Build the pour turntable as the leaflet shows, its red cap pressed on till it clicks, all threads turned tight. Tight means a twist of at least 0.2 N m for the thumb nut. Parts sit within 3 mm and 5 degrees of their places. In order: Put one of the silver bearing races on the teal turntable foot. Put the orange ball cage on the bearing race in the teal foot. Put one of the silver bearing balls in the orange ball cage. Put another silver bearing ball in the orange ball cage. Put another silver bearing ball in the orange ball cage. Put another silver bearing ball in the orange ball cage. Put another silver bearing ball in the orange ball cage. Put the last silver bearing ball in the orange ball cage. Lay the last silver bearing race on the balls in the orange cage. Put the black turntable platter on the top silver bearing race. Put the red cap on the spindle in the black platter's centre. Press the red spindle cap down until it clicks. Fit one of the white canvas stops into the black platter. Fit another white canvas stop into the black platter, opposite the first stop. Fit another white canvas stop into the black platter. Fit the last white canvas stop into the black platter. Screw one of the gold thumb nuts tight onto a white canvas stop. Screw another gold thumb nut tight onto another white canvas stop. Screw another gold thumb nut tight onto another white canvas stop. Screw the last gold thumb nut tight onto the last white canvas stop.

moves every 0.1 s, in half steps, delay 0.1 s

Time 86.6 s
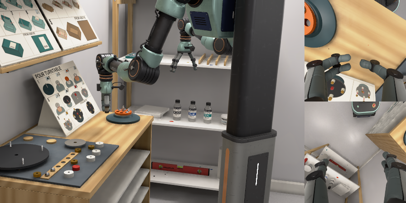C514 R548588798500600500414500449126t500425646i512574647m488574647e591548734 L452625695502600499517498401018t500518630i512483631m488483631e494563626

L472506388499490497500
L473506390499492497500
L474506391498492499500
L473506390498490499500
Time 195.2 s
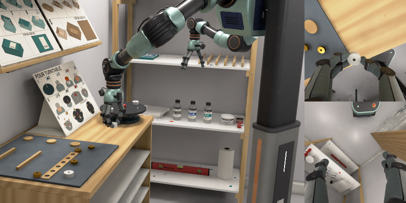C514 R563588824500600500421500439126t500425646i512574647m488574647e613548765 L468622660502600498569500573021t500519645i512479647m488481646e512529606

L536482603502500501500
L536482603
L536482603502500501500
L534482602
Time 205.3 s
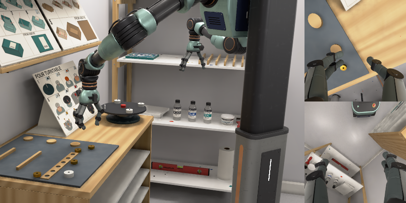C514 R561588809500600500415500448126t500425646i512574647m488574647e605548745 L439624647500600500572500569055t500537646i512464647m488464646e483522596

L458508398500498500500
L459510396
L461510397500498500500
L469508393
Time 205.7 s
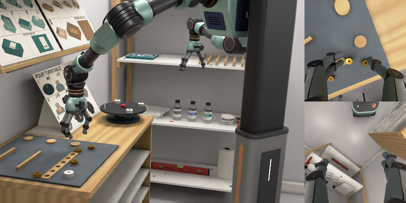C514 R561588809500600500415500448126t500425646i512574647m488574647e605548745 L430627626500600501572500570055t500537646i512464647m488464646e481515594

L480508390499498502500
L494508389499498502500
L505508391
L516506391500498500500
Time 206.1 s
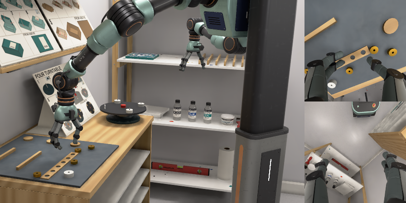C514 R561588809500600500415500448126t500425646i512574647m488574647e605548745 L427629603500600500571500571055t500537646i512464647m488464646e482513592

L527506393
L533504394500498500500
L538504397
L537502403499498502500
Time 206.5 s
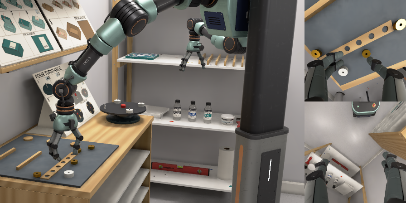C514 R561588809500600500415500448126t500425646i512574647m488574647e605548745 L433631581500600501570499572055t500537646i512464647m488464646e486513588

L534504416
L522508443
L513514470
L505510491
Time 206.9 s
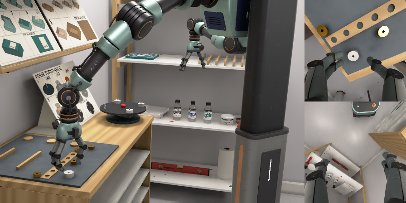C514 R561588809500600500415500448126t500425646i512574647m488574647e605548745 L437633568499600501569500572055t500537646i512464647m488464646e490517585

L504502498498498499500
hold
L504498500500500500500
hold
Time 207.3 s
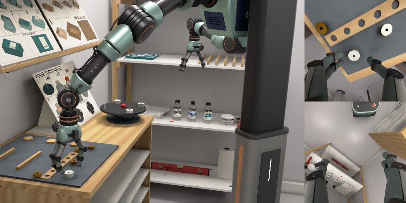C514 R561588809500600500415500448126t500425646i512574647m488574647e605548745 L438634568500600500569500573055t500537646i512464647m488464646e490518586

hold
L503496499
hold
L501502498t500495500i500505500m500505501
L498516496
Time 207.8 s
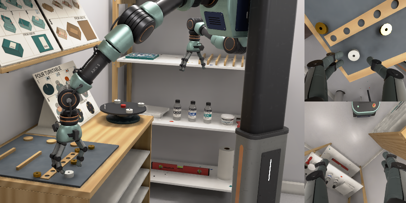C514 R561588809500600500415500448126t500425646i512574647m488574647e605548745 L438634568500600500569500572054t500536646i512464647m488465646e491518586

L498524496t500495500i500505500m500505500
L500522500t500495500i500505500m500505500
L503514499t500495500i500505500m500506500
L503506499t500495500i500505500
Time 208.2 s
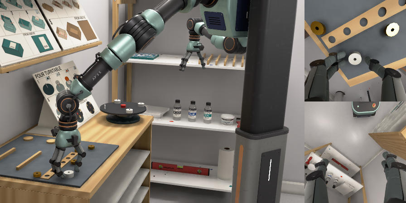C514 R561588809500600500415500448126t500425646i512574647m488574647e605548745 L437639568500600501569500572041t500530646i512471647m488471647e492527590

Lt500495500i500505500m500505500
Lt500495500i500505500m500505500
Lt500495500i500505500m500506500
Lt500495500i500505500m500506500
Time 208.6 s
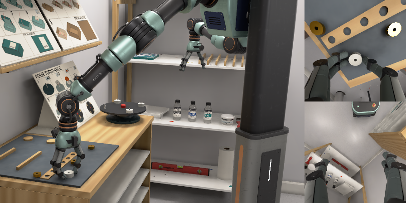C514 R561588809500600500415500448126t500425646i512574647m488574647e605548745 L437639568500600500569500572031t500524646i512476647m488474647e492527590

Lt500495500i500505500m500506500
Lt500495500i500505500m500507499
Lt500500499i500500499m500507499
Lt500501499i500500499m500507499
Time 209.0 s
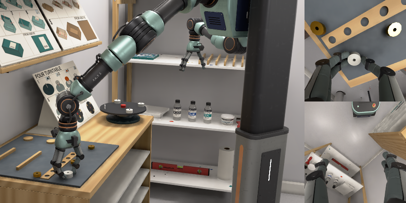C514 R561588809500600500415500448126t500425646i512574647m488574647e605548745 L437639568500600500569500572026t500521646i512478647m488478647e492527590

L504488500t500494498i500506498
L504470500t500483494i500513496m500511496
L498456508t500474490i500519494m500516494
L496456523t500480492i500515495m500513495
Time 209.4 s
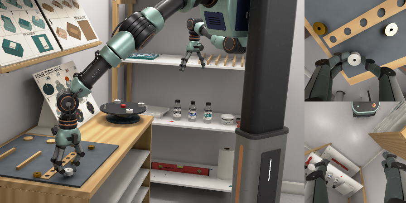C514 R561588809500600500415500448126t500425646i512574647m488574647e605548745 L436634568500600500569500572022t500519645i512479646m488480647e490519587

L489468549
L478478575t500482493m500514495
L468484595
L465484605
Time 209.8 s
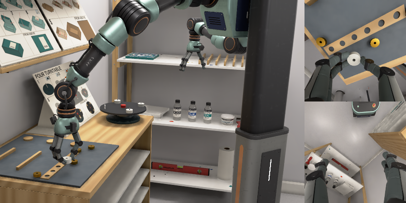C514 R561588809500600500415500448126t500425646i512574647m488574647e605548745 L432630582500600500569500572022t500519645i512479646m488479647e485511588

L471484606
L477484608
L484484609
L491484609
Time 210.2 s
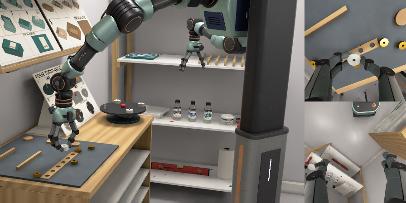C514 R561588809500600500415500448126t500425646i512574647m488574647e605548745 L426627605500600500569500572022t500519645i512479646m488479647e480511592

L499484611
L508484612
L516486610
L520486610
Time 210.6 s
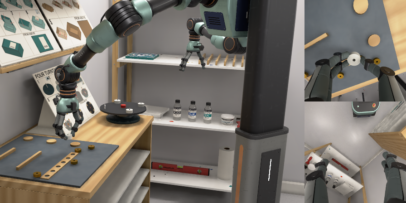C514 R561588809500600500415500448126t500425646i512574647m488574647e605548745 L427624628500600500569500572022t500519645i512479646m488479647e480516595

L526486609
L527484610
L527484607
L526484609
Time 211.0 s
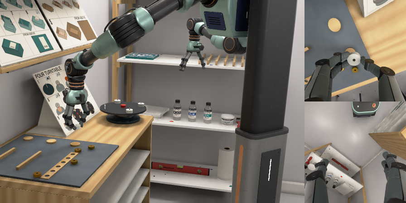C514 R561588809500600500415500448126t500425646i512574647m488574647e605548745 L431622651500600500569500572022t500519645i512479646m488479647e483528601

L526486611
L527486607
L527486607
L527484610
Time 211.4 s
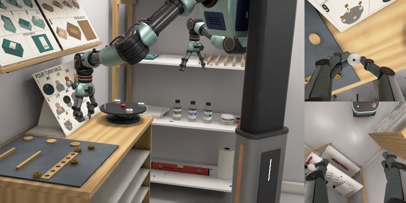C514 R561588809500600500415500448126t500425646i512574647m488574647e605548745 L436619674500600500569500572022t500519645i512479646m488479647e487543615

L527486607
L526486609
L526486609
L526488609
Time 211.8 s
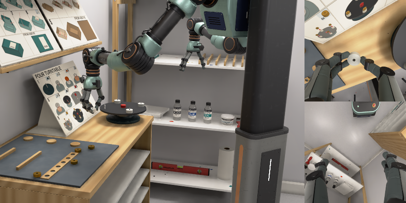C514 R561588809500600500415500448126t500425646i512574647m488574647e605548745 L441617696500600500569500572022t500519645i512479646m488479647e492553635

L527490610
L527492607
L525492606
L524494603
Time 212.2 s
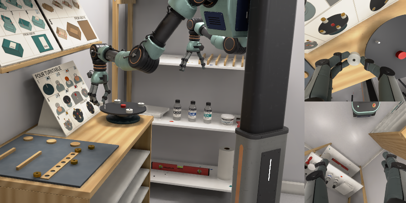C514 R561588809500600500415500448126t500425646i512574647m488574647e605548745 L446616720500600500569500572022t500519645i512479646m488479647e497555658

L521496582
L515498553
L510500527t500483493i500516494
hold
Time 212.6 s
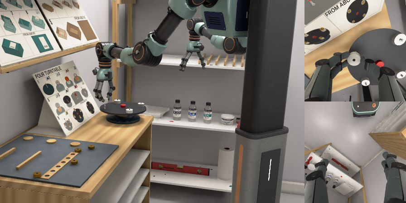C514 R561588809500600500415500448126t500425646i512574647m488574647e605548744 L449616733500600500569500572022t500519645i512479646m488479647e499552670

hold
Lm500513495
hold
hold
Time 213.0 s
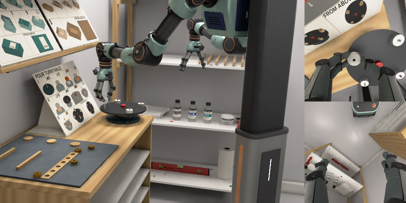C514 R561588809500600500415500448126t500425646i512574647m488574647e605548744 L449616733500600500569500572022t500519645i512480646m488480646e499553670

L501504498
L502512497
L503516495
L505516496
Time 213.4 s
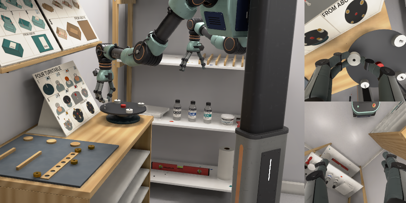C514 R561588809500600500415500448126t500425646i512574647m488574647e605548744 L449618732500600500569500572022t500519645i512480646m488480646e500553670

L502514497
L501508498
hold
L503498499
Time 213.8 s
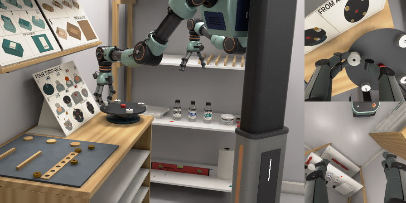C514 R561588809500600500415500448126t500425646i512574647m488574647e605548744 L449621732500600500569500572022t500519645i512480646m488480646e500553671

hold
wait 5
L502496497
hold
hold
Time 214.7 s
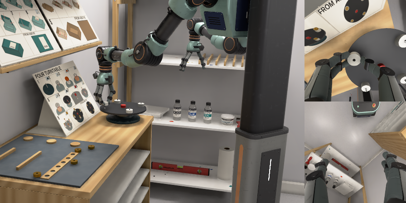C514 R561588809500600500415500448126t500425646i512574647m488574647e605548744 L449621732500600500569500572022t500519645i512480646m488480646e500553670

hold
L503508499
L503516499
L503520499
L501518498
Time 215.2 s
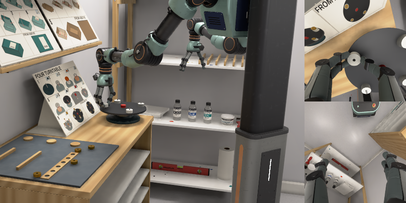C514 R561588809500600500415500448126t500425646i512574647m488574647e605548744 L449624732500600500569500572022t500519645i512480646m488480646e500552671

L503510499
hold
hold
hold
Lt500491497i500509497m500507498
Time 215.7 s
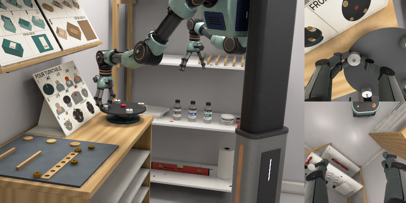C514 R561588809500600500415500448126t500425646i512574647m488574647e605548744 L449625732500600500569500572022t500519645i512480646m488480646e500552672

L501496498t500499500i500501500m500501500
L501494498t500501500i500499500m500499500
L501490498t500502500i500497500m500497500
L504480498t500503500i500496500m500496500
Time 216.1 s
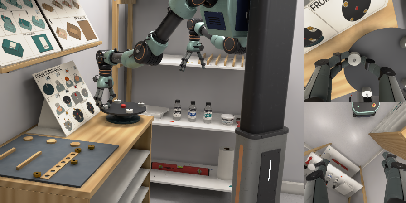C514 R561588809500600500415500448126t500425646i512574647m488574647e605548744 L449625732500600500569500572027t500522646i512478646m488478647e500552672

L504468498t500509500i500492500m500492500
L502464497t500515500i500487500m500487500
L502466497i500490500
L504478498m500493500
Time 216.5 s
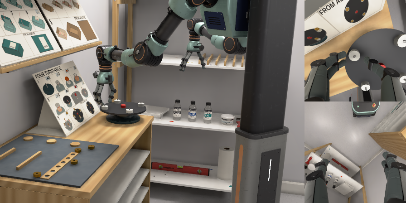C514 R561588809500600500415500448126t500425646i512574647m488574647e605548744 L449618732500600500569500572050t500534646i512467647m488467647e500553670

Li500497500
hold
hold
R518498509 L515496495
R538498518 L532496489
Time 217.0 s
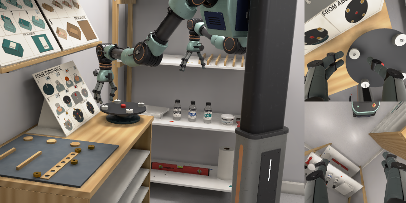C514 R561588809500600500415500448126t500425646i512574647m488574647e605548745 L449617732500600500569500572055t500537646i512464646m488464647e500553669

R564498534 L554498484
R578498542 L565498481
R571498540 L558498481
R551498528 L543498486
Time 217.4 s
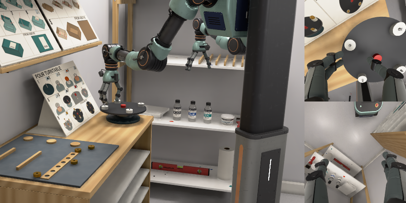C514 R574588816500600500415500448126t500425646i512574647m488574647e615549751 L460617729499600501569500572055t500537646i512464646m488464647e507560663

R523498512 L520498493
R506498501
hold
hold
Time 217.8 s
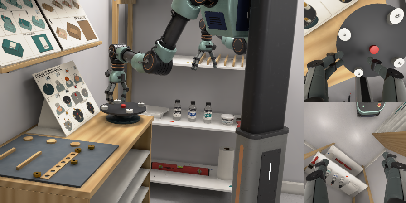C514 R578588819500600500415500448126t500425646i512574647m488574647e617549752 L463617728499600500569500572055t500537646i512464646m488464647e509561662

hold
hold
R504498498
R505498496
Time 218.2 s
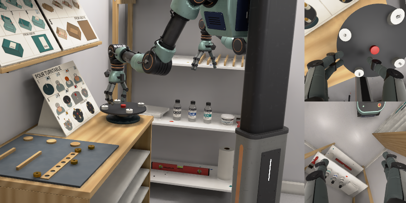C514 R578588819500600500415500448126t500425646i512574647m488574647e617549752 L463617728500600500569500572055t500537646i512464646m488464647e509560662

hold
hold
R501496498
hold
B499503504
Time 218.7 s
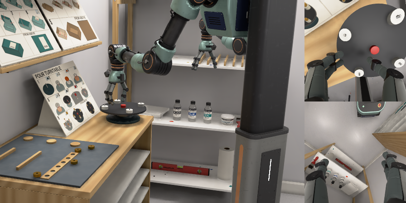C514 R578588819500600500415500448126t500425646i512574647m488574647e617549752 L463617728500600500569500572055t500537646i512464646m488464647e509560662

B495514517
B488529534
B482542550
B479548558
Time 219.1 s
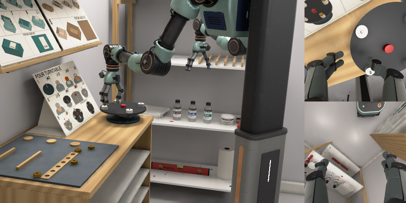C514 R560589809499600499419499441126t500425646i512574647m488574647e603549744 L453617709499600499563501578055t500537646i512464646m488464647e503561645

B480547557
B483540548
B489525531
hold
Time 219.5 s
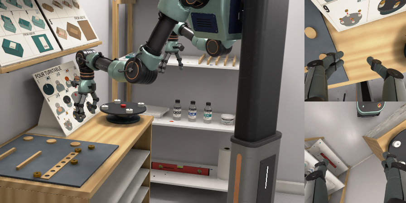C514 R526587783501600501428501430126t500425646i512574647m488574647e581549729 L435618669500600501551499586055t500537646i512464646m488464647e495561617

hold
hold
L500500500
hold
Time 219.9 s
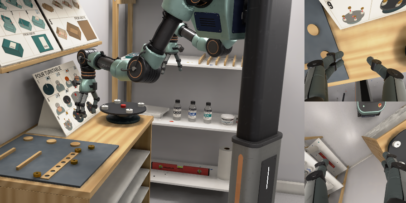C514 R529589788500600499428499430126t500425646i512574647m488574647e581549729 L437617673499600500551501586055t500537646i512464646m488464647e496560618

hold
hold
hold
hold
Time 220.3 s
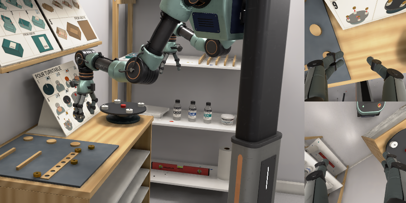C514 R527588784500600500429500430126t500425646i512574647m488574647e581549729 L436617670500600501551500586055t500537646i512464646m488464647e496561617

hold
L498500480t500498500i500502500m500502500
L491504453500498500500t500490500i500510500m500510500
L484508422500496500500t500496500i500503500m500503500
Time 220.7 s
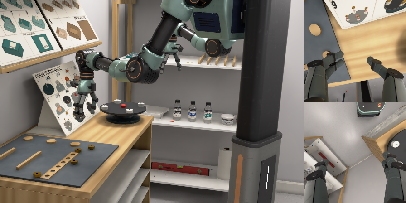C514 R528588786500600500428500430126t500425646i512574647m488574647e581549729 L436618667500600500551500586051t500535646i512466647m488466647e495561613

L479510403500496500500t500488497i500509498m500510498
R502498497 L476512392500496500500t500495500i500505500m500505500
L477512395500496500500m500505500
L476512392500494500500t500498500i500502500m500502500
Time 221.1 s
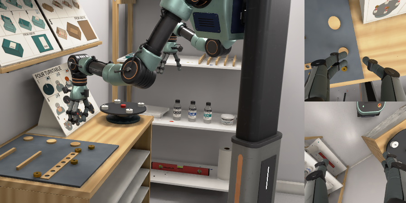C514 R528588785500600500428500430126t500425646i512574647m488574647e581549729 L430621646500600500548500588035t500526645i512474646m488474646e492559595

L478512393500494500500t500488497i500509498m500510498
L477512391500494500500t500501500i500501500m500501500
L478512393t500503501m500499501
L476512392500496500500
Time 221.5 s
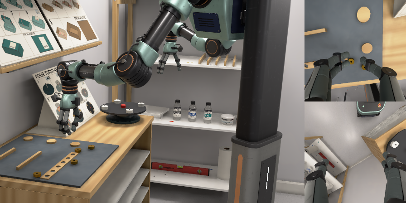C514 R528588785500600500428500430126t500425646i512574647m488574647e581549729 L425624624500600500545500589029t500524645i512477646m488478646e488551576

L476512392500494500500
L478512389
L479510392502496501500
L477510391500496500500
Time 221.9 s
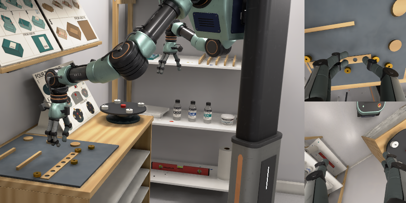C514 R528588785500600500428500430126t500425646i512574647m488574647e581549729 L420627601500600500542500591033t500526645i512476646m488476647e485541564

L476510392500494500500
L478512393500494500500
L478512393499496502500
L479510399499496502500
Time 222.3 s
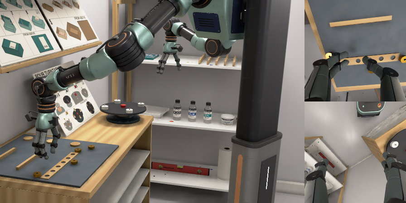C514 R528588785500600500428500430126t500425646i512574647m488574647e581549729 L414630579500600500538500592033t500526645i512475646m488476647e483535559

L484510414499496502500
L488512439
L496516472
L501512491500500500500
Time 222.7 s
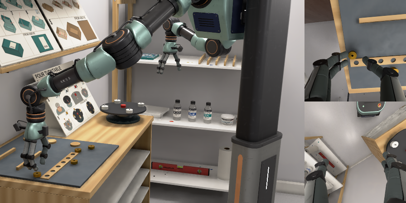C514 R528588785500600500428500430126t500425646i512574647m488574647e581549729 L411633566500600500537500593033t500526645i512475646m488476647e481535561

hold
hold
hold
L505510496
